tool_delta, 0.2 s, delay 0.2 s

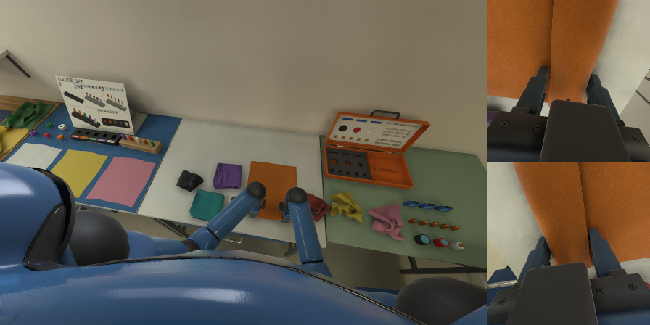R 197 871 252, 0 100 0, 18 0 98, 57. L 48 871 274, 0 100 0, -18 0 -98, 57. Base. Head 10 58. Camera 1688, 0 85 53, 100 0 0

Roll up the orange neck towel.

R500495500500500500487 L500505500500500500487 B500500500 E501500
